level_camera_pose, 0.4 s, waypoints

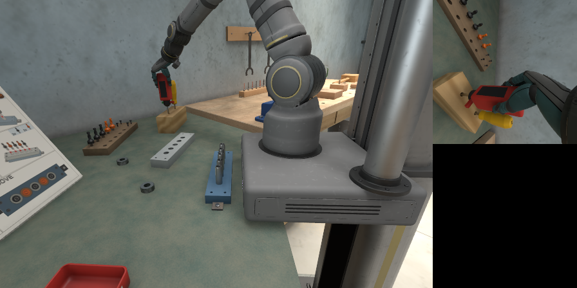R -212 112 896, 7 87 49, -99 -1 16, 37, tips 11 20 107, 21 69 108, 1 69 111. Base. Camera 1167, -2 39 92, 100 4 0
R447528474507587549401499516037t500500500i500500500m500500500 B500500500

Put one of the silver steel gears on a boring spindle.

R447519474507587549401500516022t501527493i499488500m500487498
